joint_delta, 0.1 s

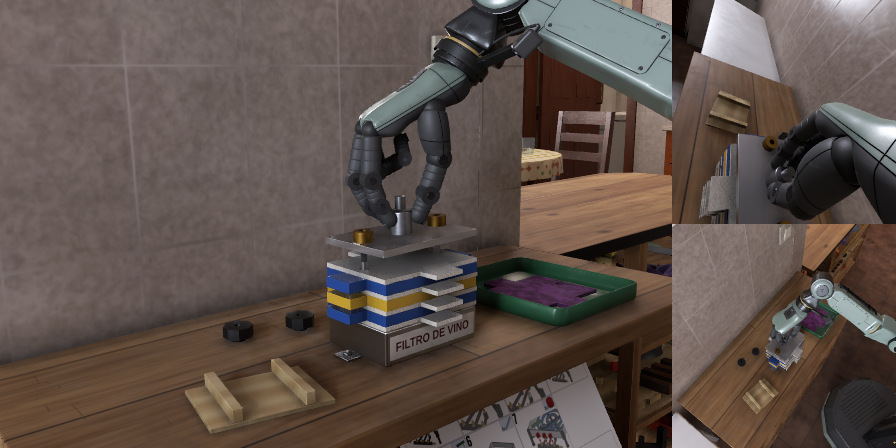R joints -35 15 102 24 -89 -38, 461 393 154, 0 0 -100, 18 98 0, 16, tips 20 39 148, 31 73 150, 7 74 150, -14 52 67. Torso joints 749. Camera -241 657 286, 95 -25 -19, -26 -96 -3

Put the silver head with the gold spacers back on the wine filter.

R500499499500502499485t501524492i498488496m500486494r500500500
